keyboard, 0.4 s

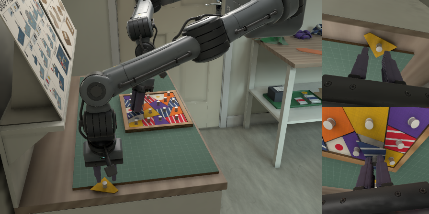R -95 587 1178, -19 97 -17, 67 0 -75, 11. L -154 602 797, -4 96 29, -99 0 -15, 30. Base. Camera 1499, 0 44 90, 100 1 0

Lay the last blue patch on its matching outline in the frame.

R> f1 s1 x11 L> f1 s1 q1
